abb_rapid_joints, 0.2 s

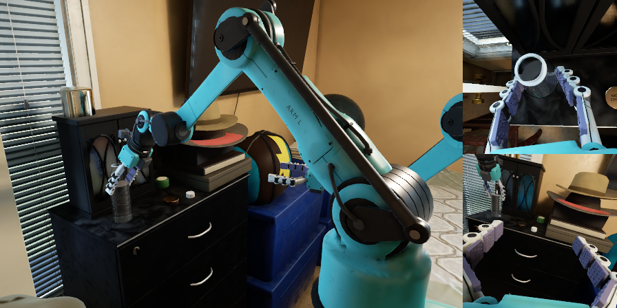R joints -47 73 138 90 53 90, 438 557 151, -17 99 0, 99 17 0, 116. L joints 79 47 128 -14 57 -156, 125 936 122, -9 57 -82, 99 16 0, 60. Torso joints 432. Camera -428 120 498, 78 55 -29, 57 -82 0
T_ROB_R: MoveAbsJ [-46.9,73.2,137.9,90.4,53.0,89.6], vmax, fine, tool0;
T_ROB_R: g_MoveTo 116.0;
T_ROB_L: MoveAbsJ [79.2,47.2,127.5,-13.6,57.0,-156.3], vmax, fine, tool0;
T_ROB_L: g_MoveTo 59.6;
Set_torso [431.7];

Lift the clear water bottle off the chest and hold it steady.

T_ROB_L: MoveAbsJ [79.2,47.2,127.5,-13.6,57.1,-156.2], vmax, fine, tool0;
T_ROB_L: g_MoveTo 54.0;
